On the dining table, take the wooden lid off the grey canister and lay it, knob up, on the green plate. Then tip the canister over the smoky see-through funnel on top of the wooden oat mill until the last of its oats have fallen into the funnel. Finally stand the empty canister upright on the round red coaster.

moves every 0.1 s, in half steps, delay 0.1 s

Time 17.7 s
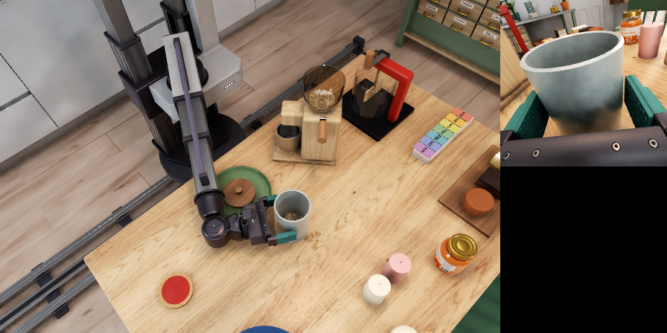C556 R514720355598500519519500402093e461720370

hold
R504500499
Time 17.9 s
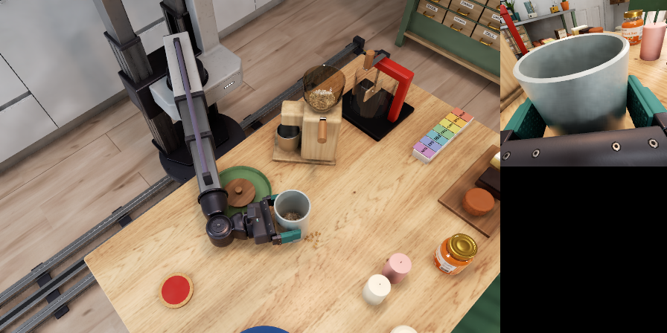C556 R516720356598500519519500402093e462720370

hold
R500500500500500500460
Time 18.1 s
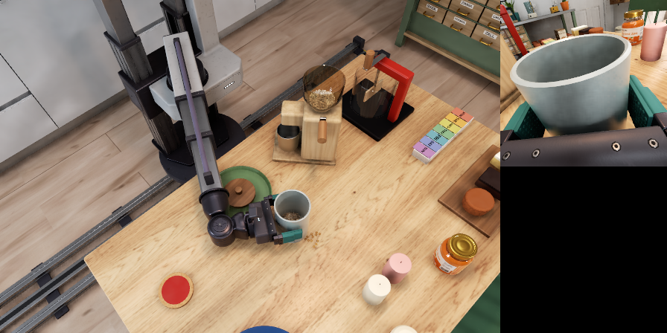C556 R516720355598500519519500402093e462720370

R500500500500500500460
R500500500500500500460
hold
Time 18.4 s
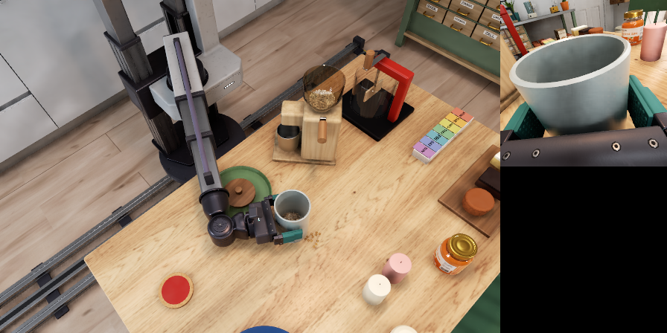C556 R516720355598500519519500402093e462720370

hold
R500500500500500500490
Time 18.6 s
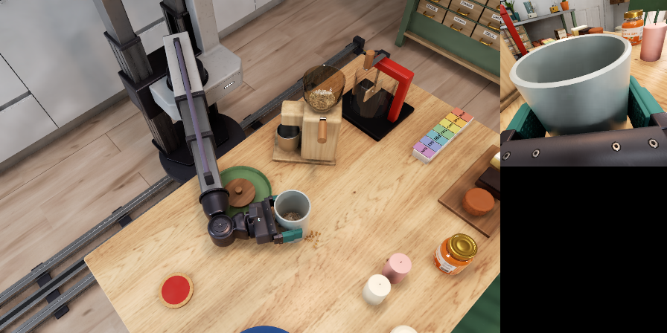C556 R516720355598500519519500402089e462720370

R500500500500500500490
R500500500500500500490
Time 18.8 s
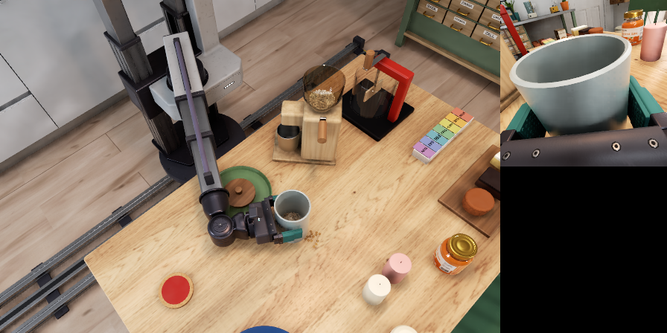C556 R516720355598500519519500402089e462720370

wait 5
R500498500
R500492500e500494500
R500484500e500484500
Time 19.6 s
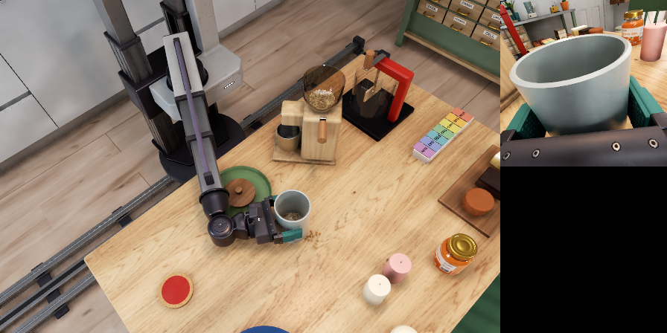C556 R516720355598500519519500402089e462720370

R498472500e500472500
R498462500e500464500
